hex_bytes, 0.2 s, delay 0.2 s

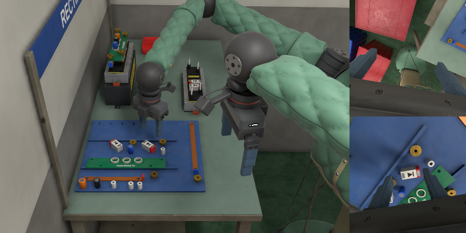R -65 791 961, 0 100 1, 80 0 -60, 56. L 133 509 559, 0 100 0, -21 0 98, 110. Base. Camera 876, 1 61 79, 100 -2 0

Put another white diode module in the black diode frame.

7F380081180580980B7DD7F88017FC800800800000800800800
